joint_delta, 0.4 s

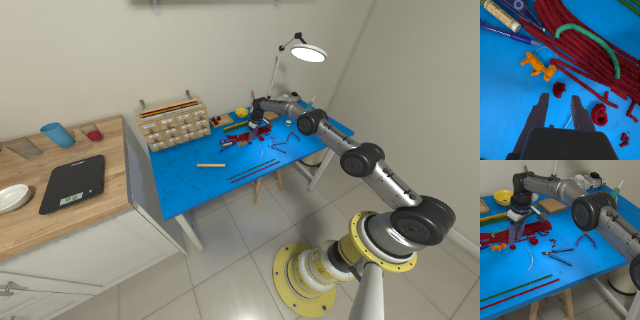R joints -4 75 1 33 1 63 -21, 686 52 789, 16 3 -99, 41 -91 4, 30. Camera 70 463 1405, 59 -32 -74, -47 -88 0

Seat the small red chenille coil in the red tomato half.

R500506500496502496496500
